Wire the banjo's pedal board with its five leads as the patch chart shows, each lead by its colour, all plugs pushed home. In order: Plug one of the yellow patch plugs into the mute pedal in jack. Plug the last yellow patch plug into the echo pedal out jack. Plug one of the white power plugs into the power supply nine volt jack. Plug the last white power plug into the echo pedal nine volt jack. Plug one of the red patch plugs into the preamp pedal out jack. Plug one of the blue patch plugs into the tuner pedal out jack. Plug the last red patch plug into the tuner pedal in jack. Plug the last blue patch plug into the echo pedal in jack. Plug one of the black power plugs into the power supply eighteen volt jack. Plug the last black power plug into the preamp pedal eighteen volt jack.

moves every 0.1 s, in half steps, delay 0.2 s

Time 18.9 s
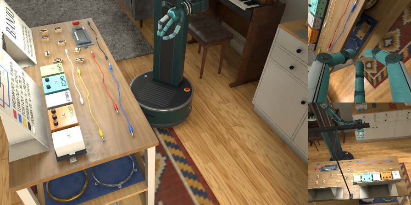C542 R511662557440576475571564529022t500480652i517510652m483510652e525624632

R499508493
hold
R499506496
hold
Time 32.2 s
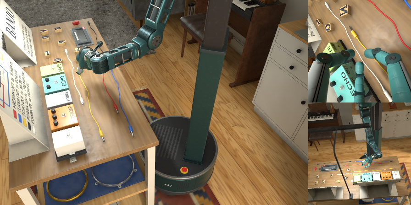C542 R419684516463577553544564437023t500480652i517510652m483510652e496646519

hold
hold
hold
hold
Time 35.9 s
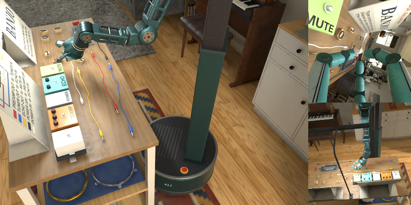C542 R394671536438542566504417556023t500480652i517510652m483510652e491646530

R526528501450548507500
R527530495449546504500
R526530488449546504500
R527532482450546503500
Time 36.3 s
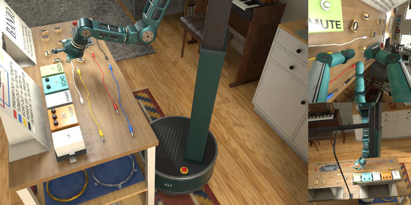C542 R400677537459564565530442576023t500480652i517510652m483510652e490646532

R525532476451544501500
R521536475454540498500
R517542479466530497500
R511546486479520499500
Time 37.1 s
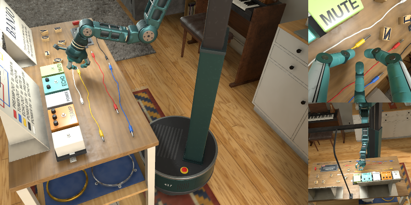C542 R407690530481588543562476575023t500480652i517510652m483510652e492647534

R500500500
R498488499
R498478499
R498496499
R500520500
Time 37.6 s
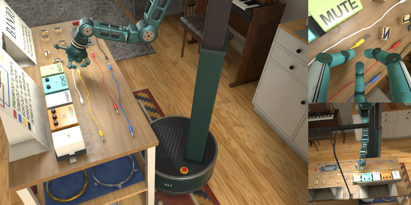C542 R407687530481588543562477575023t500480652i517510652m483510652e492647534

R500524500
hold
hold
hold
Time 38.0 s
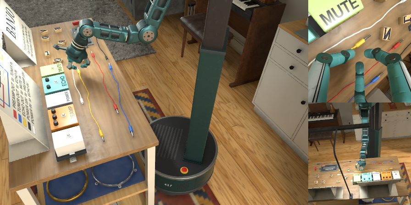C542 R407690530481588543562476575023t500480652i517510652m483510652e492647534

hold
hold
R501500498
hold
R501502498
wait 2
R497488501
R496480503497502501500
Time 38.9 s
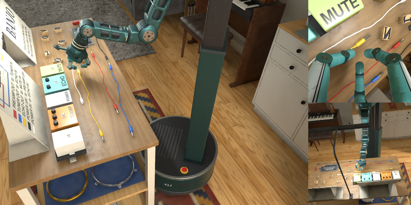C542 R408690530481588543562476575023t500480652i517510652m483510652e492647534

R496496503
R499520502
R500522500
hold
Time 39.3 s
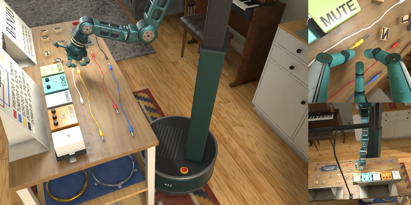C542 R407689530481589542563478575023t500480652i517510652m483510652e492647534

R499504497
hold
R499506502
R494518513
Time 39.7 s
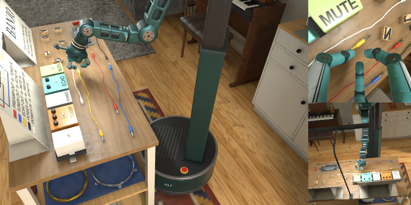C542 R407690530481589542563477574023t500480652i517510652m483510652e492647534

R488532525
R485544531503498499500
R485552531
R488556525
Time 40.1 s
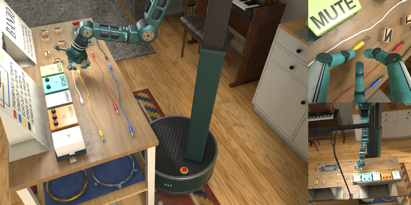C542 R406695534482588543563477574023t500480652i517510652m483510652e492647536

R491552518
R496544509
R498534504
R501524503
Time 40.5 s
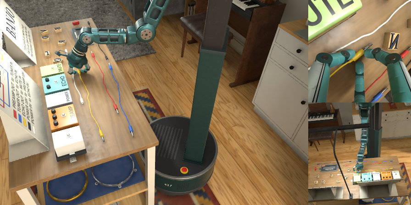C542 R404705538481588543562476575021t500482651i517510652m483510652e490647537

Rt500497502
R503522504t500496502
Rt500496503m497502502
Rt500498502i498499500m499501502
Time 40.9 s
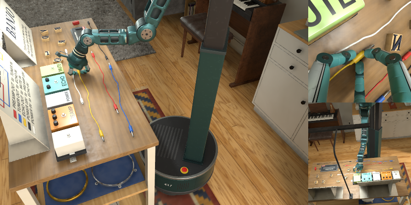C542 R403705538480588543562478575020t500483651i517510652m485509651e490646537

Rt500501502i496498500m501499502
Rt500502501m502499501
Rt500502501i496497500m500500501
Rt500497501i495497500m498501501
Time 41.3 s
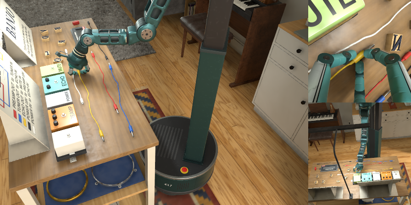C542 R403705538480588543562478575016t500485652i516509653m486508652e490646537

Rt500504498i491495495m507496497
Rt500517491i475486483m522487486
Rt500528482i464479468m534480471
Rt500529480i463478466m536479467
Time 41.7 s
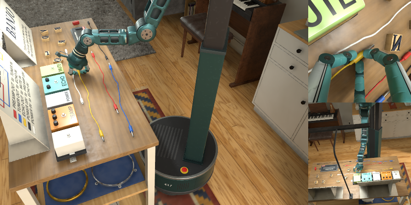C542 R403705538480588543562477575013t500486651i514508652m487507651e490647537

hold
Rt500527482i464479468
Ri464479467m534480469
hold
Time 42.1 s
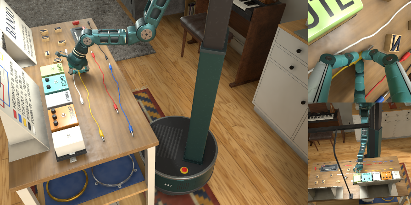C542 R403705539480588544562477575008t500489649i512507651m489506650e490647537

Ri479488484
Ri509505498
Ri516509504
Ri521512506
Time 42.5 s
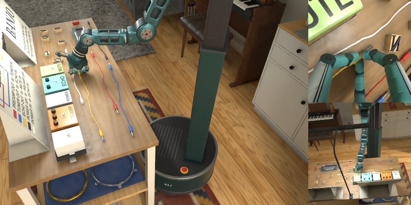C542 R403705538480588544562477575008t500490649i513507650m489506650e490646537

Rt500525483i521512505
Ri522512503
Ri522513501
Ri522513499
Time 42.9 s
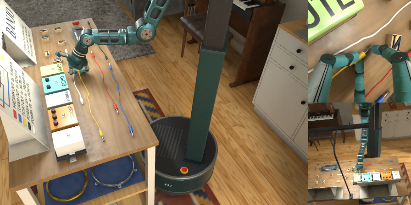C542 R403705538480588543562477575027t500490649i537521656m489507650e490646537

Ri522513497
Ri522513494
Ri522513492m535480469
Ri521512490
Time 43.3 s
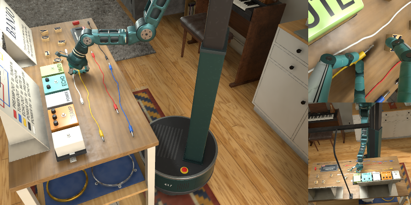C542 R403705538480588543562477575048t500490649i564537654m489507650e490646537

hold
R504516500
R505486498502492496500
R505454494501482498500
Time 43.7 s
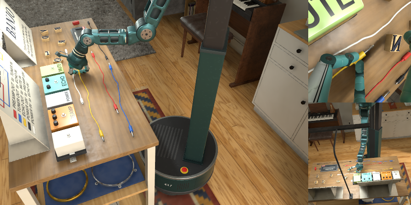C542 R403705538480588543562477575063t500490649i584548645m489506650e490647537

R503440493503462499500
R512452493504444495500
R514468494505434494500
R512478493506432492500
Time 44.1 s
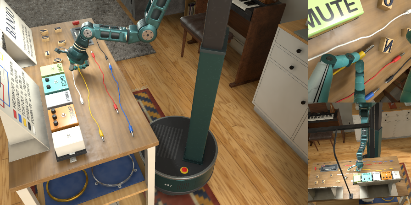C542 R405696537472588539541475587063t500491648i585549644m489506650e493648538

R509486491508432493500
R507490490507432495500
R509494491507432495500
R508494493508432497500
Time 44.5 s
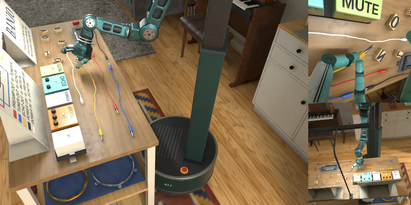C542 R407692535459588526495470595063t500491648i585549644m489507650e494648540

R508498493508432497500
R506502492509432500500
R503510488508436502500
R500518487508444506500
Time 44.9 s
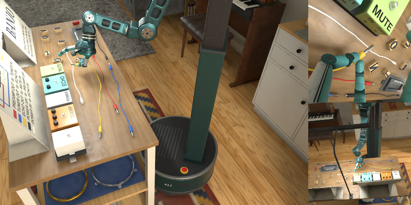C542 R409690533451587508450465579063t500491648i585549644m489507650e492648542

R495526487506458501500
R493530488504474495500
R493520492501488494500
hold
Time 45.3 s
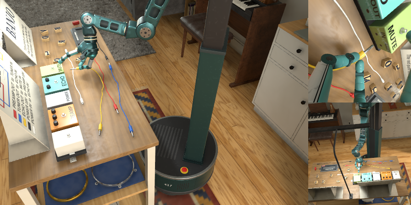C542 R408694530450587497429461559063t500491649i585549644m489507650e490647542

R498502499500500500500
hold
R498504499
R487510494
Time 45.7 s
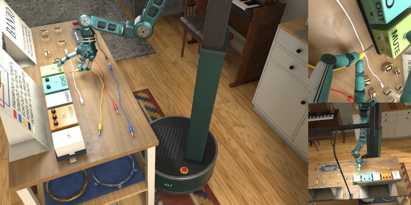C542 R408695530451587496428462558063t500491649i585549644m489507650e489646542

R476514491
R474512490
R478508491
R482506491499500502500
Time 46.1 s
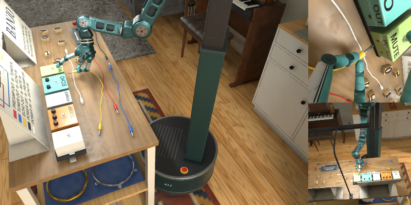C542 R404697528451587496428462558063t500491649i585549644m489507650e485645542

R484502492
R486502493
R487502494
hold
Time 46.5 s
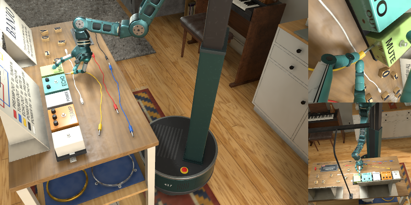C542 R401697527450587495428462558063t500491649i585549644m489507650e482643541

R496502498
hold
hold
R492502498
R487502496
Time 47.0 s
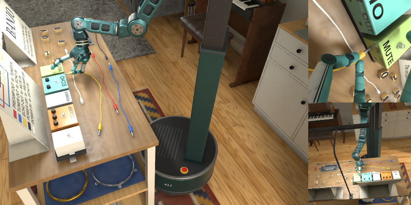C542 R400697526450587495428462558063t500491649i585549644m489507650e482643541

R481502493
R479502492
R476500491
R477504491499500502500
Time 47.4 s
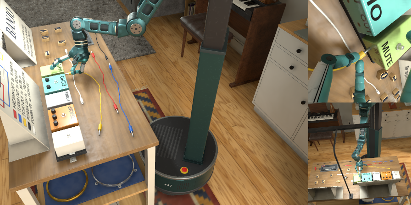C542 R398697526451587496428462558063t500491649i585549644m489506650e479641540

R477502491
R476502491
R476502491500498504500
hold
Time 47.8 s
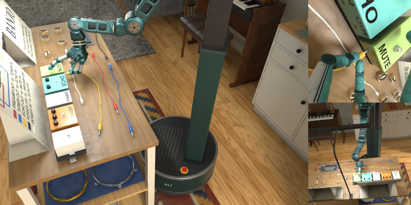C542 R397697525451587495428463558063t500491648i585549644m489507650e477640540

hold
hold
R476506486
R472508484498500504500
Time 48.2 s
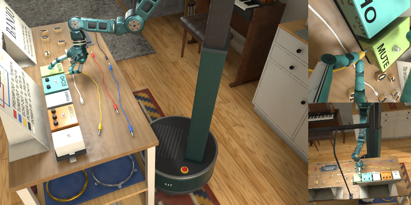C542 R397697525450587495428462558063t500491649i585549644m489506650e475639539

R468508484
R466506484
R466506484
R468508484
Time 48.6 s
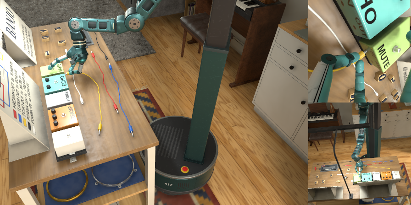C542 R396697525450586495428462558063t500491649i585549644m489507650e473637538

R469506485
R473506487498498504500
hold
hold
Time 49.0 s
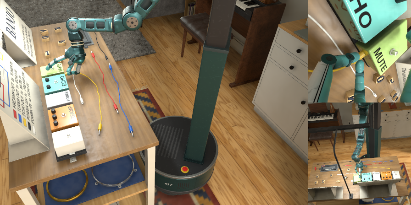C542 R394697524450587495428462558063t500491648i585549644m489507650e471636538

R478504490
R484504492501500503500
R489504495
R493504497500500500500
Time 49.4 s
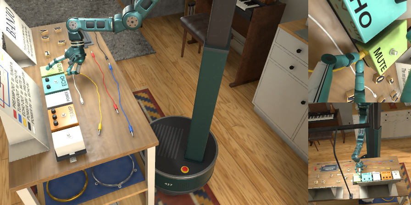C542 R394697524450586495428462558063t500491648i585549644m489507650e472636538

R495504497
hold
hold
Rt500508494i512507492m520488485
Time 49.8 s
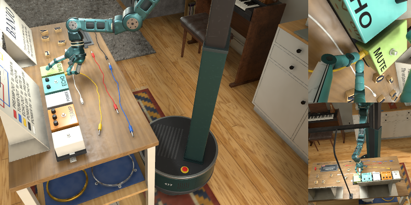C542 R394697524450587496428461557063t500491648i585549644m489507650e473638539

Rt500485500m491505499
Rt500488497
Rt500487497m491505498
Rt500497500m490506499
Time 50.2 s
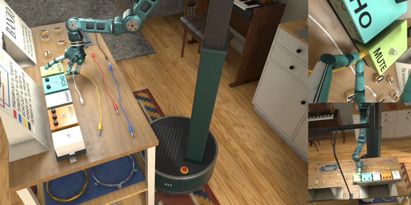C542 R394697524450586496428461557076t500485647i595555638m487508649e475639539

Rt500501504i501501499m496502502
Rt500502506i502501498m500500504
Ri502501497m504498503
Rt500500503i502501498m504498502
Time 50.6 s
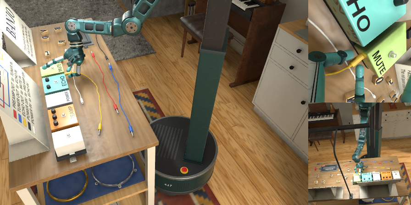C542 R394697523450586495428461558090t500479648i597556636m477513649e476639540

hold
Rt500499501
hold
R503496499t500501500i475485517m502499500
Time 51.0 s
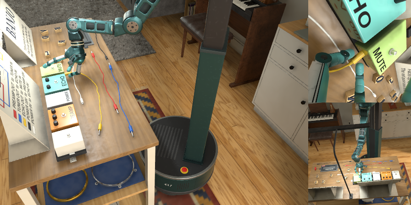C542 R394697524450586495428461558088t500479652i599557634m481511652e476639540

R513470495i467481518
R525444485499498502500i468481515
R542436458500492513500i480489505
R555444431502484523500i486492501
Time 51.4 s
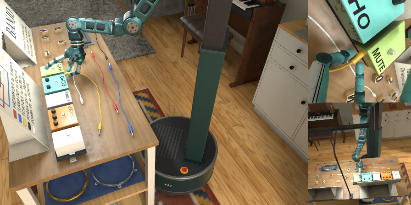C542 R396693523450586495428461558068t500480652i574543650m482510652e479641539

R560466420507466528500i489494500
R553484426512448530500i489494500
R544498437517438528500i489494500
R538504445523436526500i489494500
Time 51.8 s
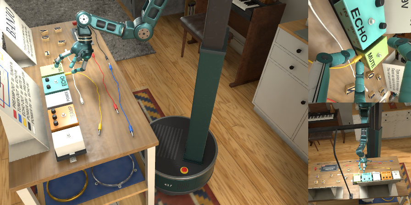C542 R406683510438578488426448544053t500480652i556532652m482510652e493648536

R532506451526438524500i489494500
R531506453527438522500i489494500
R529504454528438520500i489494500
R527504458531438519500i490494500
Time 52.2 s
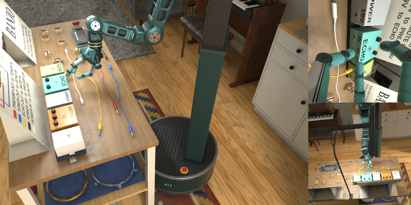C542 R414682498434569470428431500043t500480652i543525652m482510652e500650534

R525504461532438517500i490494500
R524504460532438516500i490494500
R524504460533438514500i490494500
R524502458533438514500i490494500
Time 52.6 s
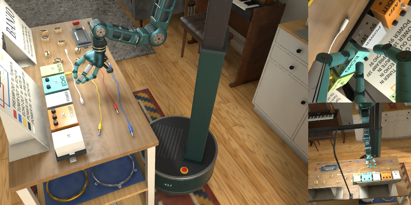C542 R420683490441568457448427456034t500480652i531518652m482510652e502650532

R524502458534438512500
R523502456535438510500t500506498i495497498m508496497
R526502455534438508500t500501500i499499500m501500500
R527500453535438506500t500501500i498499500m501499500
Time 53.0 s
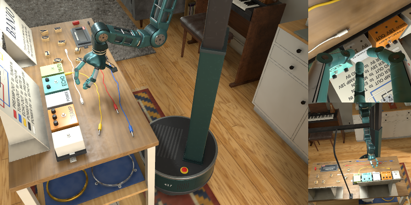C542 R425683481455575451482439423026t500480652i520512652m483510652e501649528

R530498452534438503500t500497501i498499501m497502501
R532498447533438500500
R535500446529436500500
R537502447523432502500
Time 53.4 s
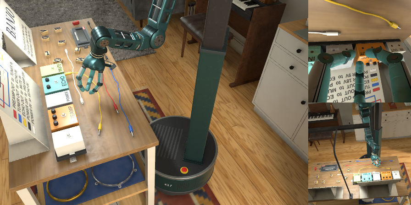C542 R432682471474585455521459411022t500481652i518511652m484509652e498647521

R534508452514432509500
R529514454503432512500
R525520461496434513500
R521522466491438514500
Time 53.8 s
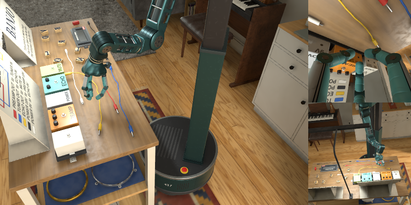C542 R440683461491591459563473427023t500480652i517510652m483510652e500646518

R517528470491454509500
R512530475493472505500
R508522484496488503500
hold
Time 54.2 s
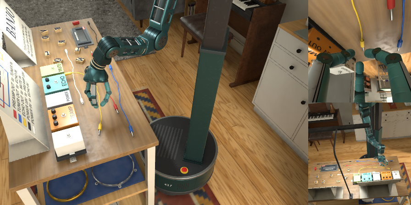C542 R444687454501589454587476457023t500480652i517510652m483510652e502648520

hold
R500504500
R499506497
R501518485
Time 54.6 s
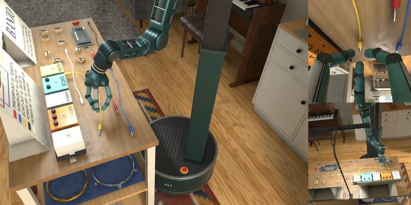C542 R445689452502588453589477460023t500480652i517510652m483510652e503648520

R500532471500498500500
R502546463
R502552463501498498500
R501554470
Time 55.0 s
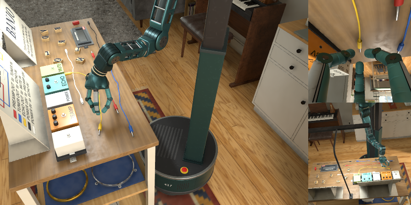C542 R445693449502588453589477461023t500480652i517510652m483510652e502647518

R500552478500498500500
R500546487
R501536494
R503522499
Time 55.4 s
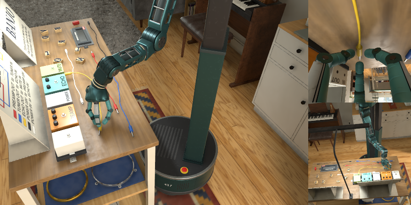C542 R446704443504588453589476462023t500480652i517510652m483510652e500645514

hold
Rt500497502
Rt500496502i502501502
Rt500499502i500500502m502499501
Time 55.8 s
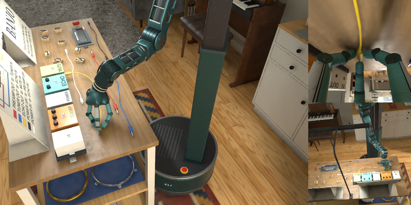C542 R445705443502588452590477462020t500483651i516509651m483510652e500645514

Rt500502501i498499501m504498500
Ri497498501
Ri499500501m505497500
Rt500509495i487492492m516491491
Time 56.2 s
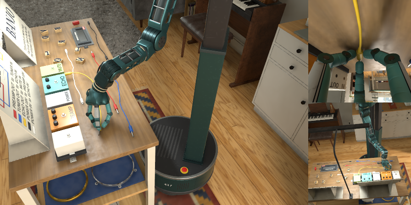C542 R445705443502588453590477462016t500484651i514508652m485509653e500645514

Rt500518489i476486483m526485481
Rt500514493i482489488m520488486
Rm516490491
Rt500514493i482490489m517490490
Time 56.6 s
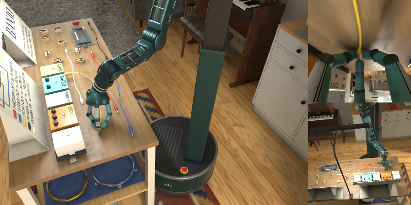C542 R445705442502588452590477462010t500487650i512507650m489506650e500645514

Ri481489488m518489489
Rt500515492i480488487m519489488
Rt500516491i480488486m520488487
R503516504t500517491i479487486
R501512503i478486485m522487486
Rt500518490i477486484m522487485
Rt500519489i476485483m523486484
